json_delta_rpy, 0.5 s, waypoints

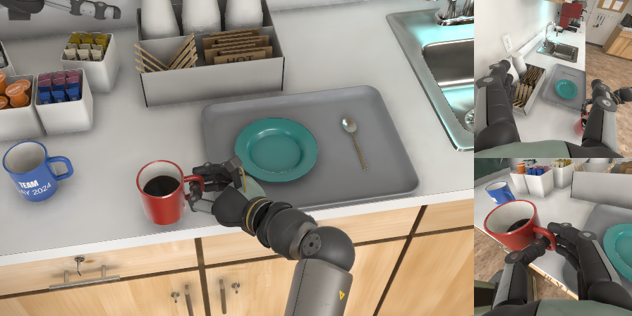R 543 -62 91, 17 91 -37, 98 -20 -3, 4, tips 0 -11 144, 23 1 144, 0 10 146, -23 10 146. L 585 153 389, 82 -50 -29, -50 -86 6, 126, tips 0 76 145, 23 -74 147, 0 -74 147, -23 -74 147. Camera 117 -466 890, 50 38 -78, 59 -81 -1

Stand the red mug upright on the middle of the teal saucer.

{"right": {"position": {"x": 7.7, "y": -3.6, "z": 13.7}, "rotation": {"roll": 0.2, "pitch": 0.3, "yaw": -0.3}, "grip": 0.00, "thumb": {"thumb_x": 0.0, "thumb_y": 26.0, "thumb_z": -15.0}, "index": {"index_x": 0.0, "index_y": -6.7, "index_z": -3.5}, "middle": {"middle_x": 0.0, "middle_y": -15.6, "middle_z": -6.8}, "ring": {"ring_x": 0.0, "ring_y": -19.9, "ring_z": -9.0}}, "left": {"position": {"x": -0.2, "y": -0.1, "z": 0.1}, "rotation": {"roll": 0.0, "pitch": -0.1, "yaw": 0.0}}}
